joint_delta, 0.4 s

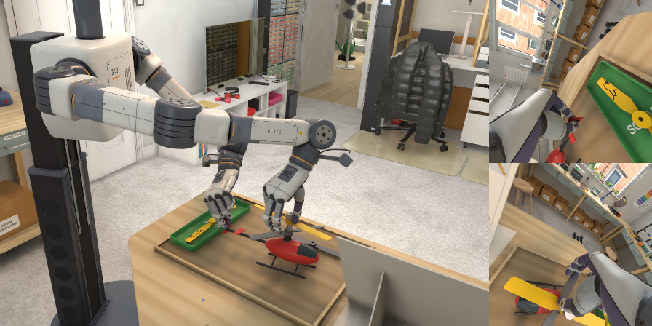R joints 87 20 -97 45 77 -115 152, 637 -296 968, 1 -1 -100, -64 -77 0, 43, tips 16 14 124, 24 73 126, 6 73 126, -10 40 64, -22 39 57. L joints 48 1 -64 83 65 -56 -66, 483 -216 897, 39 -32 -87, 48 87 -11, 0, tips 16 -40 124, 17 -53 126, 6 -45 62, -10 -44 56, -22 -42 51. Torso joints 723. Base. Camera 669 -1157 1521, -14 90 -42, 99 16 3

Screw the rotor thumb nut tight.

R505505480503515506494502t491500500i499500500m500501500r500500502l500500503 L501500500499502497500500t501489496i502512496m500500500r500500500l501500500 T498 B500500500
